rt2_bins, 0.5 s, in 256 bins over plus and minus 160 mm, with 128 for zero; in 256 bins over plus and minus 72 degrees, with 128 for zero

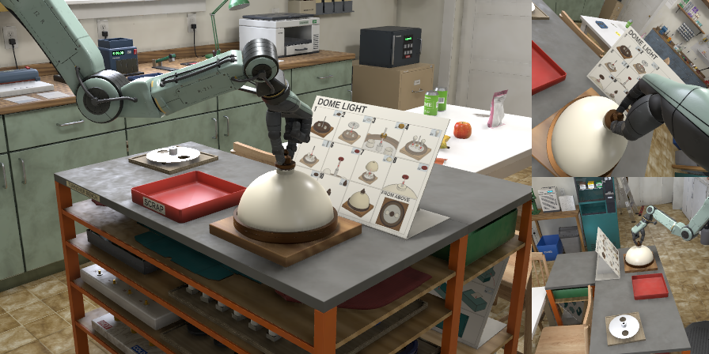R 654 -157 198, 0 -1 -100, 81 58 -1, 9, tips 20 37 148, 21 75 150, 8 54 75, -13 51 67. Base. Camera 147 -1456 606, 32 90 -31, 94 -34 -1

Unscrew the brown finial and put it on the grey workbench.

0 128 129 129 128 127 206 255 128 128 128 128 128 128 128 128 128 128 128 128 128 128 128
